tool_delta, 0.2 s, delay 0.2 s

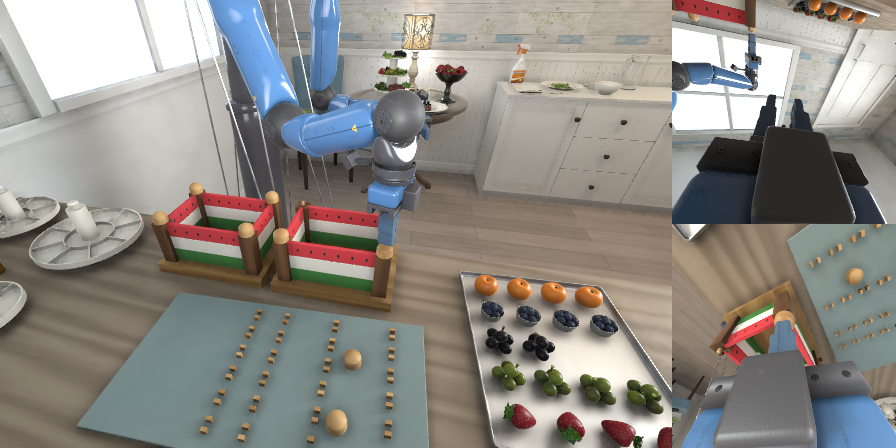R 92 365 481, 0 100 0, -48 0 -88, 0. L 254 337 954, -2 0 -100, 100 0 -2, 24. Base. Camera 539, 0 57 82, 100 1 0

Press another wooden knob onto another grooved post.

R502540482501504503540 L500500500 B500500500
